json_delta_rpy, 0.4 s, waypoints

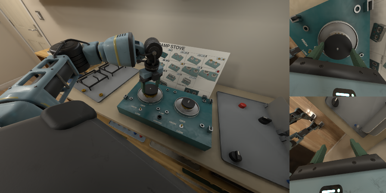R 366 -329 219, 0 1 -100, 87 -50 -1, 76. L 522 245 118, 0 0 -100, 92 -40 0, 81. Base. Head 34 46. Camera 162 45 474, 58 38 -72, 55 -83 0

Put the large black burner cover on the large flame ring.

{"right": {"position": {"x": -0.5, "y": 1.1, "z": 0.6}, "rotation": {"roll": -0.5, "pitch": 0.3, "yaw": 0.0}}, "left": {"position": {"x": 0.0, "y": 0.0, "z": -10.0}, "rotation": {"roll": 0.1, "pitch": -0.2, "yaw": -0.5}, "grip": 0.62}, "base": {"forward": 0.1, "left": -0.1, "turn_left": 0.0}, "head": {"pan": -0.5, "tilt": 0.0}}
